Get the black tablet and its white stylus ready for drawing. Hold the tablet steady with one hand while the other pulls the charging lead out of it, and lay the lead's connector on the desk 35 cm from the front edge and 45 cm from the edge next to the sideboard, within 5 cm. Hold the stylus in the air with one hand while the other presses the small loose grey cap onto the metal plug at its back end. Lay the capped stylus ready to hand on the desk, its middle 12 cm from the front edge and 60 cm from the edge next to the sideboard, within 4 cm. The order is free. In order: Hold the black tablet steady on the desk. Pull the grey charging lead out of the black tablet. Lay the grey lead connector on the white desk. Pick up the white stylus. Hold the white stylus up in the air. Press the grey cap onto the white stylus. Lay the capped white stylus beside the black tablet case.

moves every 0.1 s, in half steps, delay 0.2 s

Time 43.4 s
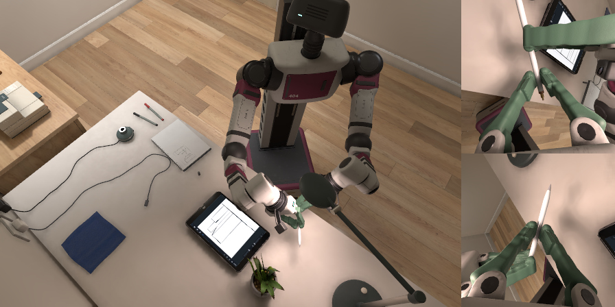C560 R551737319560576474424564511006e500728380 L551737334438575476423437500007e610730389

R500500500500500500518
hold
hold
hold
hold
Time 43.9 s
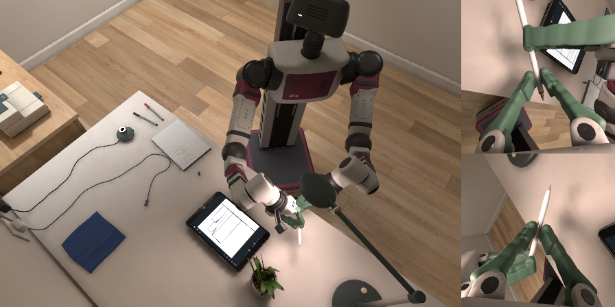C560 R551737319560576474424564511006e500728380 L551738334438575476423436500007e610730389

hold
hold
hold
hold
hold
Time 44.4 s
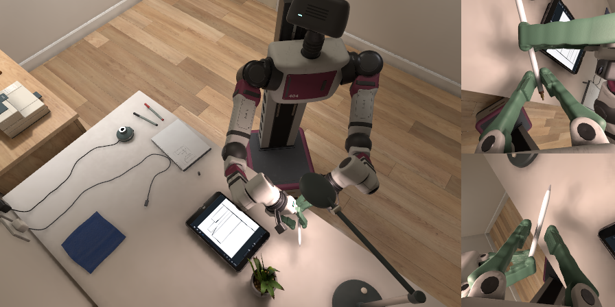C560 R551737319560576474424564511024e500728380 L551737334438575476423436500007e610730389

R493492504500500500509
R482480510
R461470522500506503500
R438470538504512507500
R421486552506520513500
